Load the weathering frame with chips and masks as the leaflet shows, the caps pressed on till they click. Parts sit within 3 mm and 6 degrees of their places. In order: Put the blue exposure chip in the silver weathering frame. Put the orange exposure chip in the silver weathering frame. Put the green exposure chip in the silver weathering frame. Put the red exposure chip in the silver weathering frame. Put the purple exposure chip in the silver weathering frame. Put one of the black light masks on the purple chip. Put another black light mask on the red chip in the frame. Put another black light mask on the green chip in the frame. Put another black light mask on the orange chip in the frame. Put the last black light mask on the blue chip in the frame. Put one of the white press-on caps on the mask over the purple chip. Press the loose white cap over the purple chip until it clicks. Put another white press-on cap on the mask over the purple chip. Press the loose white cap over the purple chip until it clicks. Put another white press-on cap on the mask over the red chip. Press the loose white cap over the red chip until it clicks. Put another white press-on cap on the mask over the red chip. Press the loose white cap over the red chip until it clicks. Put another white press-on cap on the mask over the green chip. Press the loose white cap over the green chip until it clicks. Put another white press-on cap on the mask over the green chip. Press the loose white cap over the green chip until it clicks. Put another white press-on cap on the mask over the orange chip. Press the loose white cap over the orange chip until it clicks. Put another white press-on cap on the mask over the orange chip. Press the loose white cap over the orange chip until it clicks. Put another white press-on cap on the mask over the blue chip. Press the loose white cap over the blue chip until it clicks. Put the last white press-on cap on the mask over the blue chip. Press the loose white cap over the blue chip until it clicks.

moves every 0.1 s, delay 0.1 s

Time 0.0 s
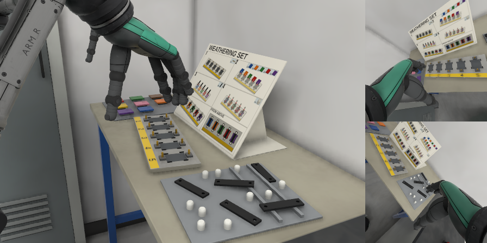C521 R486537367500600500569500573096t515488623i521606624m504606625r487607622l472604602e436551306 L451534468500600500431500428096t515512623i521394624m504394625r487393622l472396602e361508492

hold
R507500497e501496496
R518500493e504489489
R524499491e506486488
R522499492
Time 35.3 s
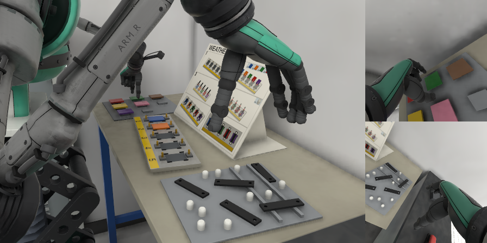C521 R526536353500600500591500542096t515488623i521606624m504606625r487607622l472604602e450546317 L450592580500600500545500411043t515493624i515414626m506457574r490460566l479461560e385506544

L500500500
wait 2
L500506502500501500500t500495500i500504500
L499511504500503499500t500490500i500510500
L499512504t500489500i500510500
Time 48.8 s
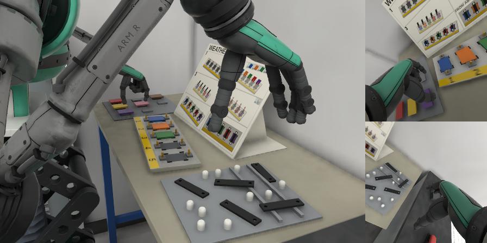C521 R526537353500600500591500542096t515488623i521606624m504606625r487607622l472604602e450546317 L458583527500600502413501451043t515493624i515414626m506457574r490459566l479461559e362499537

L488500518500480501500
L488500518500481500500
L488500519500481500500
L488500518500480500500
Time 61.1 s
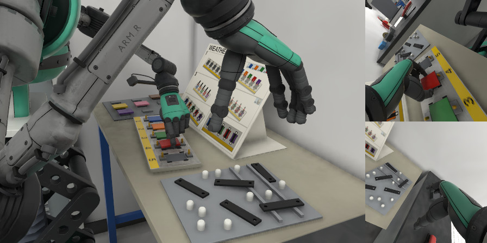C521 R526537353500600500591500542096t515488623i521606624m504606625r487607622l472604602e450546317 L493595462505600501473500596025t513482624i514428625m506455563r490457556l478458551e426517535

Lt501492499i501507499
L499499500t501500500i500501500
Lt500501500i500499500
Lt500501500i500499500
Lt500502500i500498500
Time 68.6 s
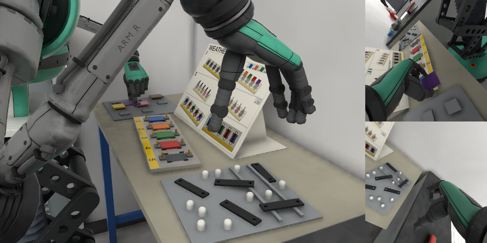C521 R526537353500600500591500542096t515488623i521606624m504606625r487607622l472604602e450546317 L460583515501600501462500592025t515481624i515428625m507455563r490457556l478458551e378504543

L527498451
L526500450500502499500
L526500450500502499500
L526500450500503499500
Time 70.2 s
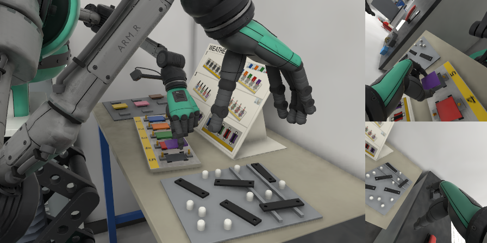C521 R526537352500600500591500542096t515488623i521606624m504606625r487607622l472604602e450546317 L499588443504600502473499596025t515481624i515428625m507455563r490457556l478458551e439516527

hold
L500502500
hold
hold
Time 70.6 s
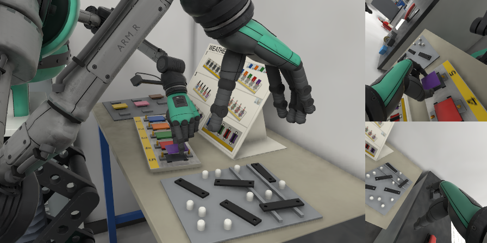C521 R526536353500600500591500542096t515488623i521606624m504606625r487607622l472604602e450546317 L499590443505600502473500596025t515481624i515428625m507455563r490457556l478458551e439518526

Lt500485497
hold
hold
L499502501
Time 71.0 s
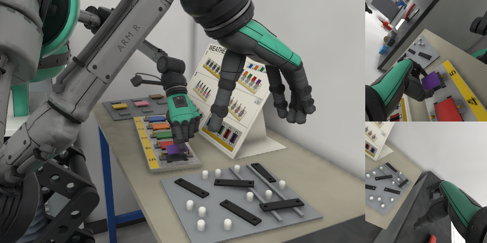C521 R526536353500600500591500542096t515488623i521606624m504606625r487607622l472604602e450546317 L499590443505600502473500596025t515481624i515428625m507455563r490457556l478458551e439518526

L498504501
L498508501
L499510500
L500509500
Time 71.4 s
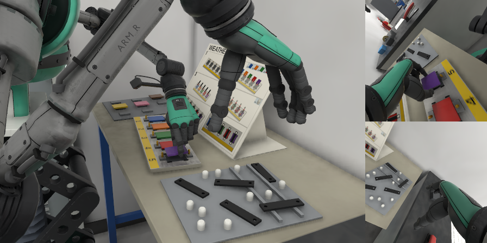C521 R526536353500600500591500542096t515488623i521606624m504606625r487607622l472604602e450546317 L499593444505600502473500596025t515481624i515428625m507455563r490457556l478458551e438519526

L500506500
L499503500
L497501499
hold
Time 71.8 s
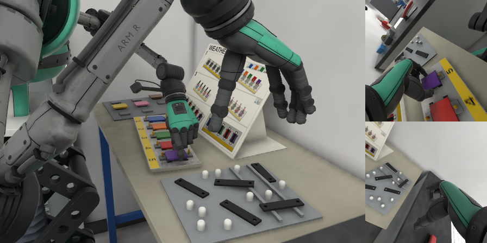C521 R526537353500600500591500542096t515488623i521606624m504606625r487607622l472604602e450546317 L499595444505600502473500596025t515481624i515428625m507455563r490457556l478458551e438520525

hold
hold
Lt501493499i501508499
Lt500501500i500501500
Li500499500
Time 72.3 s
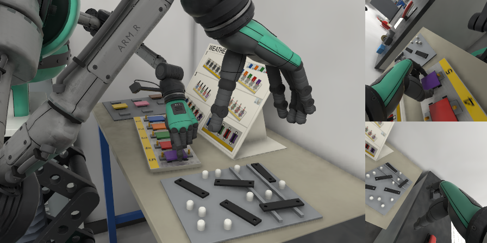C521 R526537353500600500591500542096t515488623i521606624m504606625r487607622l472604602e450546317 L498595443505600502473500596026t514482624i515427626m507455563r490457556l478458551e438520526

Lt500501500i500498500
Lt500501500i500498500
Lt500502500i500498500
Lt500506500i500493500m500501504r500500503l500501503
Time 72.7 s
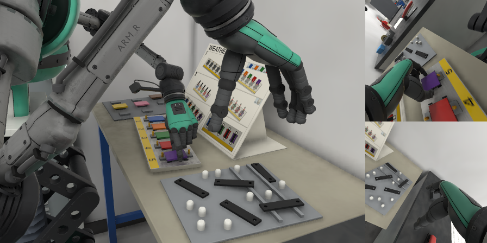C521 R526537353500600500591500542096t515488623i521606624m504606625r487607622l472604602e450546317 L498595443505600502473500596029t514484624i514425626m507455563r490457556l478458551e438520526

Lt501504500m500501507r500501504
Lt501502500i501496500m500501507r500503504l501502506
Lm500500506r500502505l500501503
Lm500500504r500500504l500500503
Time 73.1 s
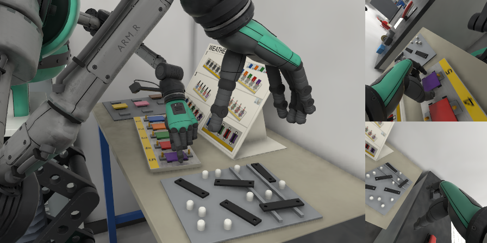C521 R526537353500600500591500542096t515488623i521606624m504606625r487607622l472604602e450546317 L498595443505600502473500596035t515488624i515419626m507457571r490460561l478460556e438520526

L500499500m500500503r500500504l500500502
Lr500500502
L500498500r500500502e502496500
L500494500500500501500l501500501
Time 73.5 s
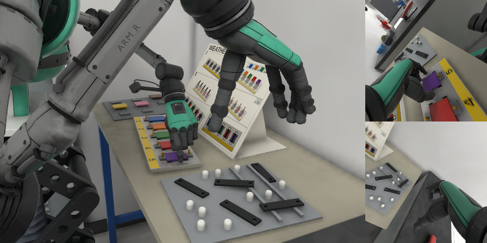C521 R526537353500600500591500542096t515488623i521606624m504606625r487607622l472604602e450546317 L498595443505600502473500596035t515488624i515419626m507457574r490460565l478460558e438520526

L500488500499500503500
L500485500499500504500
L501487501499500504500l500501501
L500491500
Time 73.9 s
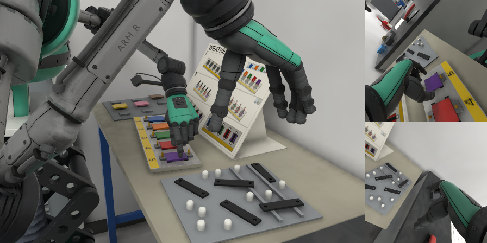C521 R526536353500600500591500542096t515488623i521606624m504606625r487607622l472604602e450546317 L498590443501600500473500596035t515488624i515419626m507457574r490460566l479460559e439517526

L500495500
hold
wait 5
Rm500499500
Ri498500500m500485500r500492501l500499501
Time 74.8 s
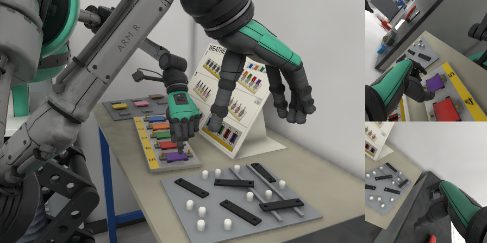C521 R526537353500600500591500542096t515488623i521606624m504606625r487607622l472604602e450546317 L498589443500600500473500596035t515488624i515419626m507457574r490460566l479461560e439517526

Ri496500500m500453485r500462496l502480507
Ri495500500m501445465r502437471l505448498
Rm502460454r502448450l507438471
Ri498500500m502483465r502475452l505460452
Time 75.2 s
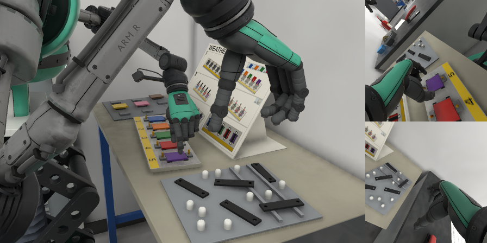C521 R526537353500600500591500542076t515488623i517605624m505552600r488552605l475564606e450546317 L498589443500600500473500596035t515488624i515419626m507457574r490460566l479461560e439517526

Rr501496474l502488464
Rl500501483
hold
R500503506t500505501i500495501r500500499l500500497 L498493503
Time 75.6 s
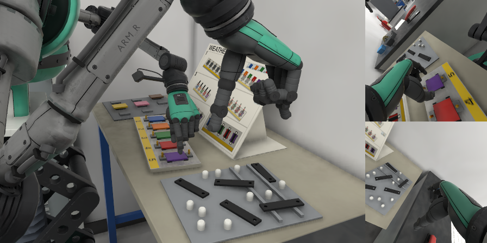C521 R526537353500600500591500542072t515488623i515605624m506543575r490540567l478539561e450546317 L498589443500600500473500596035t515488624i515419626m507457574r490460566l479461560e439517526

R501510515t500511501i500489501 L496483508
R502518527500498500500t500512501i500488501 L491477520500497500500
R503523537500495500500t500511499i500488495 L485481535500491500500e469484526
R503526543500494500500t500510494i500487487 L480487545500486500500e457484530
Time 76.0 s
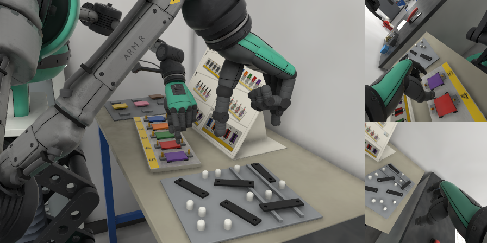C521 R526543362499600500589501545051t515501624i515590624m506543575r490540567l478539560e449547317 L495582451500600500468500595035t515488624i515419626m507457574r490460566l479461560e432513532

R503528544500493499500t500512486i500487483 L478490547500482500500e451486528
R502528544500493499500t501511484i501490488 L478490546500481501500e449488523
R501529543500493499500t501509488i501497495 L479491546500481501500e447489519
R496529542501493499500i500497499 L479491547500481501500e446489514
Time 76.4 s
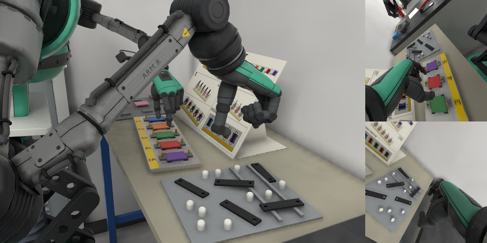C521 R527555380500600499584501554029t516516608i516576608m506543575r490540567l478539560e452546317 L486577470500600500444500583035t515488624i515419626m507457574r490460566l479461560e411507542

R489530540501493500500t500503498 L479492547500481500500e445490509
R482530538501493500500t500502499i500498499r500501499 L479491546500482500500
R477531535500493499500t500505500i501496499m500500498r500501498l501501498 L479491546500482500500
R473531533500492499500t500501500i500500501m500501500r500501500l501500500 L479492546500481501500
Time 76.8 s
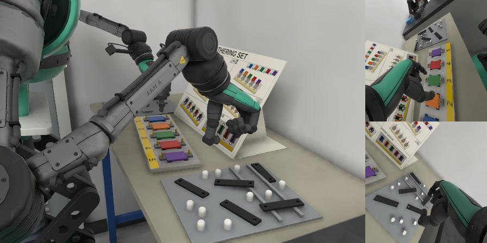C521 R522565394499600500579501561024t516519606i516574607m506543575r490540566l478539559e453547318 L478574487501600499427501568035t515488624i515419626m507457574r490460566l479461560e394504544

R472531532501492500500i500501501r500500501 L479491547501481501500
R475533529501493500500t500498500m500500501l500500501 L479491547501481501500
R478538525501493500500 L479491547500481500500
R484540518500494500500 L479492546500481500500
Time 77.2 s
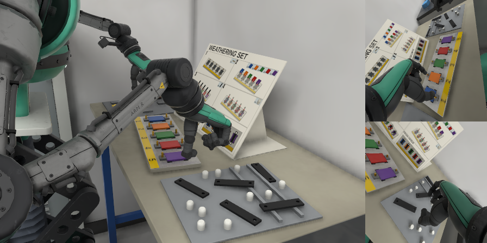C521 R511579406500600500573500569024t516520606i517574608m506544575r490540566l479539560e449550320 L470571506500600500411500546035t515488624i515419626m507457574r490460566l479461560e373501542

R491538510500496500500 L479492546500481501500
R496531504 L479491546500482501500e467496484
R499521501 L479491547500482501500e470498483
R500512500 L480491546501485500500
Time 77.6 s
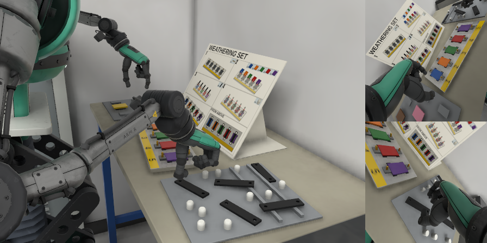C521 R507593410500600500569500572024t516519606i517574608m506543575r490540566l479539560e445552322 L461567525500600499402500521035t515488624i515419626m507457574r490460566l479461560e357498535

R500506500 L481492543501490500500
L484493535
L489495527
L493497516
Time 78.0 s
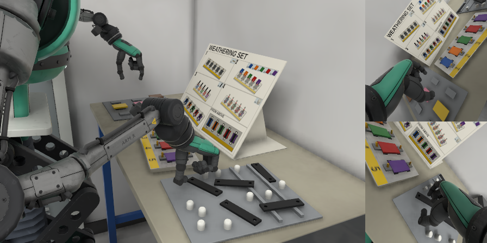C521 R507595410500600500569500572024t516519606i517574608m506543575r490540566l479539560e443553322 L453564542500600500400500510035t515488624i515419626m507457574r490460566l479461560e349497529

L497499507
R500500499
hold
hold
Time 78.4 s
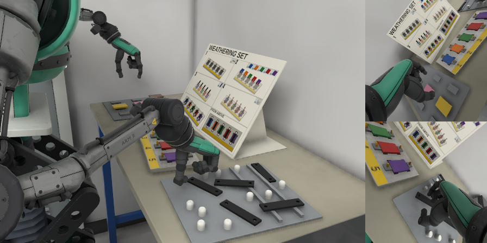C521 R507595410500600500569500572024t516519606i517574608m506543575r490540566l479539560e443553322 L452564544500600500400500510035t515488624i515419626m507457574r490460566l479461560e348497529

hold
R507500504500499500500
R513500507500498500500
R513500507500498500500
R509500504
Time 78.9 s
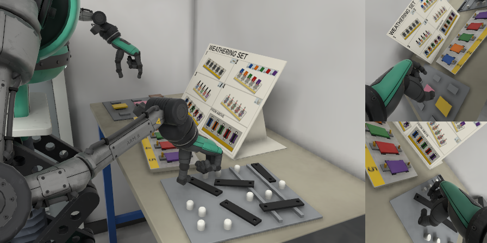C521 R510595412500600500568500573024t516519606i517574608m506543575r490540566l479539560e447554324 L452564543500600500400500510035t515488624i515419626m507457574r490460566l479461560e348497529

R505500502
R502500502 L500499500
hold
R500500500
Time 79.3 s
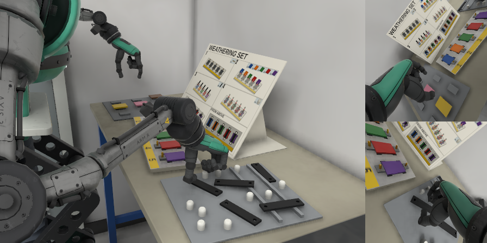C521 R512595412500600500568500574024t516519606i517574608m506543575r490540566l479539560e449554325 L452564543500600500400500510035t515488624i515419626m507457574r490460566l479461560e348497529

hold
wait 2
R500501499t500503500i500498499
R501502498t500505499i501494498m500500499r500500499l500500499
R501504498t500501500i500498500m500500499l501500500
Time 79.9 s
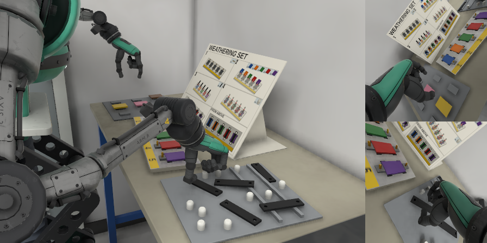C521 R513596412500600500568500574021t516522606i517572607m506543574r490540566l479539559e448554325 L452564544500600500400500510035t515488624i515419626m507457574r490460566l479461560e349497529

R501505499t500501500i500497500
R500505500t501509498i501491497m500500498r500500498l500500498
R500505500t500501500i500499500m500500501r500500501l499500500
R500505500i499503502m500500501r500500501l500500501
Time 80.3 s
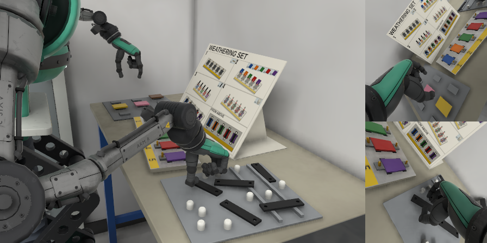C521 R513598412500600500568500574012t517527605i518565605m506543573r490540565l479539558e448554325 L452564544500600500400500510035t515488624i515419626m507457574r490460566l479461560e349497529

R500505500i499505502
R500505500t500498501
R500505500
R500505500
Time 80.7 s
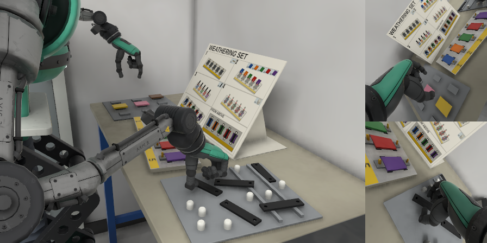C521 R513600412500600500568500574018t516523606i517570608m506543574r490540566l479539560e448555325 L452564544500600500400500510035t515488624i515419626m507457574r490460566l479461560e348497529

R500505500
R500505500
R500505500
R500505499
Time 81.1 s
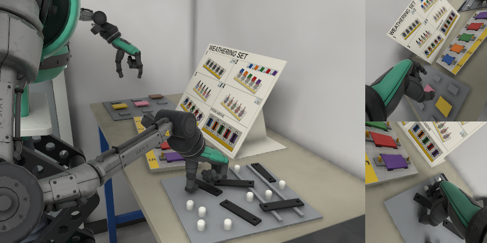C521 R513602412500600500568500574018t516523606i517570607m506543574r490540566l479539560e447555326 L452564544500600500400500510035t515488624i515419626m507457574r490460566l479461560e348497529

R500499500
Ri500501501
R500500500
hold
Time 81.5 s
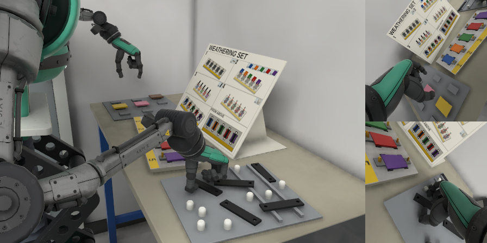C521 R513602412500600500568500574019t517523607i517570607m506543574r490540566l479539560e447555326 L452564544500600500400500510035t515488624i515419626m507457574r490460566l479461560e348497529

hold
hold
R500501499t501505500i500496500
Ri500495500
hold
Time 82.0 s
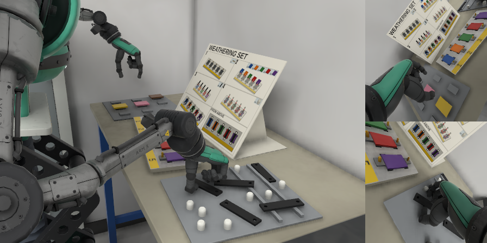C521 R513602412500600500568500574018t517524607i517570607m506543574r490540566l479539560e447555325 L452564544500600500400500510035t515488624i515419626m507457574r490460566l479461560e348497529

R499501499i500495501
Rt500501500
Rt500502500i500495501
Rt500503500i501495500
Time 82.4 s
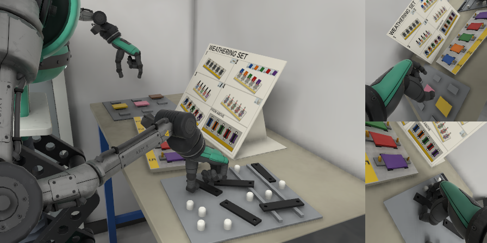C521 R513602412500600500568500574011t517528607i517565608m506543574r490540566l479539560e447555325 L452564544500600500400500510035t515488624i515419626m507457574r490460566l479461560e348497529

Rt500503500i501495500
Rt500499499i500499499
Rt500502498i500497498m500500499r500500499l500500499
Ri500496498m500500497r500500497l500500497
Rt501503499
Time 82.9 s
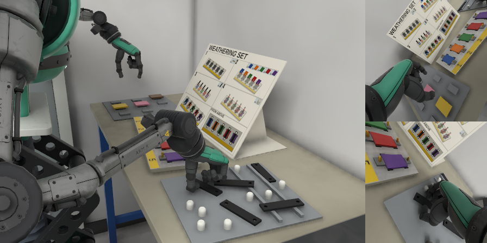C521 R513602412500600500568500574009t517529606i518563607m506543574r490540566l479539559e447555325 L452564544500600500400500510035t515488624i515419626m507457574r490460566l479461560e349497529

Rt501503499i501495499m500500497r500500497l501500497
R500495500500497500500t501504498m500500497r500500497l501501498
R500484500500494500500i501494498m500500497r500500497l501501498
R500475501500489500500t500505498i501493497m500500497r500500497l500500498
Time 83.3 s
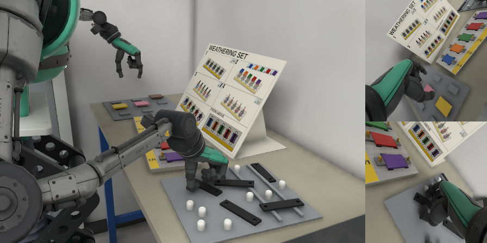C521 R512602412500600500567500574008t518530606i518563608m506543570r490540562l479540556e447554325 L452564544500600500400500510035t515488624i515419626m507457574r490460566l479461560e349497529

R499471503500485500500m500500497r500500497l500500498
R497474508500482500500
R494478514500481501500m500500497r500501498l500501498
R491486520500480501500
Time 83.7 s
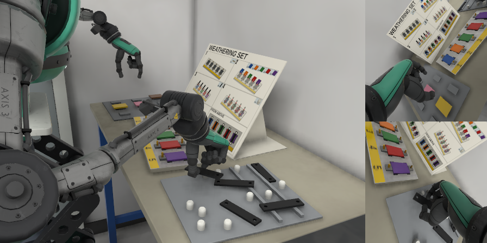C521 R512590414501600500548500587008t518530607i518562608m506544566r490540559l479540553e458549321 L452564543500600500400500510035t515488624i515419626m507457574r490460566l479461560e348497529

R490492523501480501500
R489497525501480500500m500501498r499501498l500501499
R488498525500481500500
R488499525500481500500
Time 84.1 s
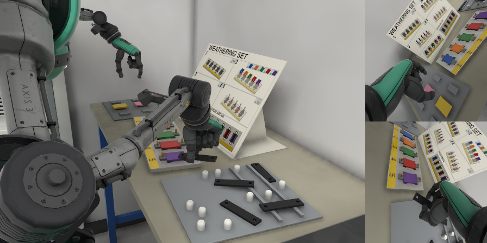C521 R508587422500600500526500597008t518530607i518562608m507544564r490541557l478541552e464549325 L452564544500600500400500510035t515488624i515419626m507457574r490460566l479461560e349497529

R488500525501481501500m500501500r500502499
R489500525501480501500
R488500526500480500500
R488501526500481500500
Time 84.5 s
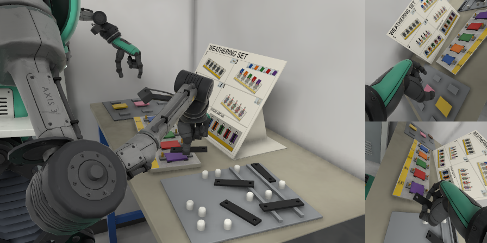C521 R502587433500600500495500600009t518530607i518562608m506545563r490543556l478542551e473553335 L452564544500600500400500510035t515488624i515419626m507457574r490460566l479461560e348497529

R488504525500482500500
R490507520501486501500
R494510512500492500500
R497509505
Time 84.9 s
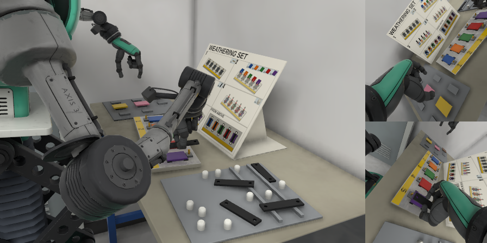C521 R498590442500600500472500596009t518530607i518562608m506545563r490543556l478542551e477555344 L452564544500600500400500510035t515488624i515419626m507457574r490460566l479461560e349497529

R499506502
hold
hold
R500500500
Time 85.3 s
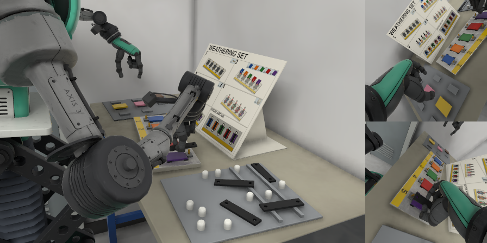C521 R497592443500600499472501596009t518530607i518562608m506545563r490543556l478542551e477556344 L452564543500600500400500510035t515488624i515419626m507457574r490460566l479461560e348497529

hold
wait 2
R496500502501500500500
R492501503
R492502503500499500500
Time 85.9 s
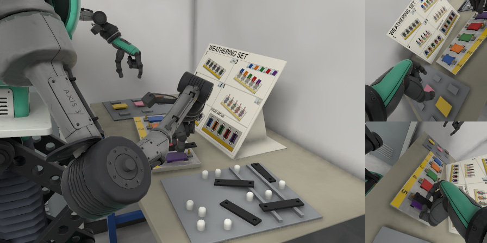C521 R496592443500600500472500596009t518530607i518562608m506545563r490543556l478542551e476556344 L452564544500600500400500510035t515488624i515419626m507457574r490460566l479461560e348497529

R495503502
R498503501
hold
Rt498505497
